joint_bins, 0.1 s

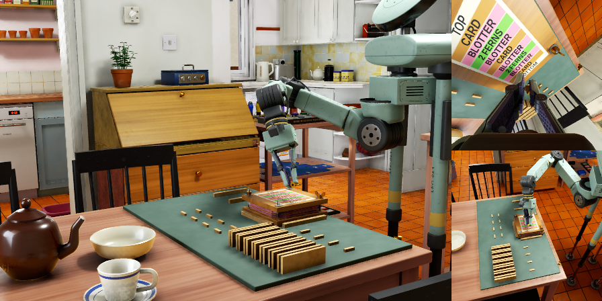R joints 54 108 -78 125 -52 66 4, 564 189 872, -12 46 -88, -88 36 31, 8. Torso joints 545. Base. Camera 946 1600 1199, -14 -98 -16, -99 15 -2

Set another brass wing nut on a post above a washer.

137 129 124 129 138 121 153 15 128 128 128 128
